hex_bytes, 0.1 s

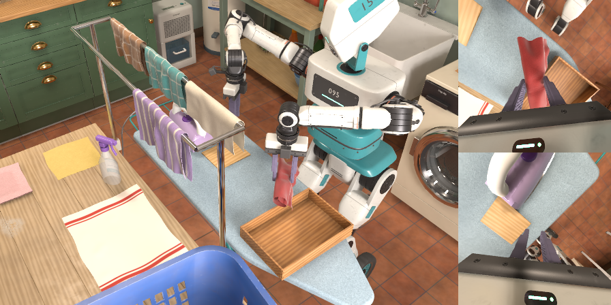R 15 1114 1504, 0 100 0, 34 0 94, 31. L 173 1092 1131, 0 100 0, 99 0 -17, 47. Base. Camera 2102, 0 66 76, 100 1 0

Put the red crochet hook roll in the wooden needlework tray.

800800800800800800C2579C8407FF7FE7F68B4A83800800800
